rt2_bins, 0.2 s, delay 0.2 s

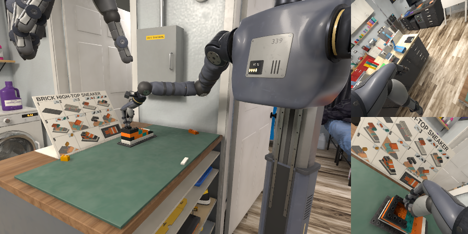R 302 -645 110, 2 -2 -100, 43 -90 2, 0, tips 15 41 123, 24 49 125, 5 49 124, -10 41 60, -22 40 55. L 604 56 398, 0 0 -100, -100 0 0, 96, tips 15 12 123, 21 -106 124, 4 -106 125, -13 -107 122, -28 -104 102. Base. Camera 651 353 371, -54 -82 -21, -84 54 2

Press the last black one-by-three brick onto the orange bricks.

0 128 128 138 128 128 128 146 128 115 128 127 141 128 128 140 128 128 128 129 128 128 128 128 128 128 128 128 128 0 128 128 128 128 128 128 128 128 128 128 128 128 128 128 128 128 128 128
